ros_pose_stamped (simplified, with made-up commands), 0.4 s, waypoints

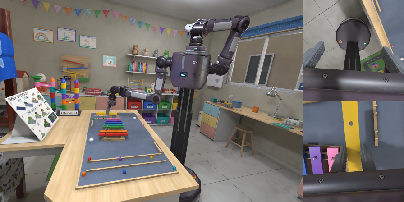R 213 -636 92, 13 -22 -97, -84 -54 1, 25. L 374 27 523, 0 0 -100, 0 -100 0, 110. Base. Camera 1313 32 484, -95 -24 -20, -27 96 10
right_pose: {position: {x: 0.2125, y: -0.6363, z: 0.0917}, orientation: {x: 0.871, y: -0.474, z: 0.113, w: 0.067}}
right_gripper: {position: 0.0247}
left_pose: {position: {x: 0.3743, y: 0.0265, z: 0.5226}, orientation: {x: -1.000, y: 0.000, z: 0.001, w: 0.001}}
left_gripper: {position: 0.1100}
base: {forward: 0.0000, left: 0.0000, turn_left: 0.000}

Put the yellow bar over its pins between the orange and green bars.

right_pose: {position: {x: 0.3211, y: -0.5373, z: 0.0912}, orientation: {x: 0.863, y: -0.487, z: 0.113, w: 0.065}}
right_gripper: {position: 0.0000}
left_pose: {position: {x: 0.3743, y: 0.0264, z: 0.5226}, orientation: {x: -1.000, y: 0.000, z: 0.001, w: 0.001}}
base: {forward: 0.0001, left: 0.0001, turn_left: 0.000}
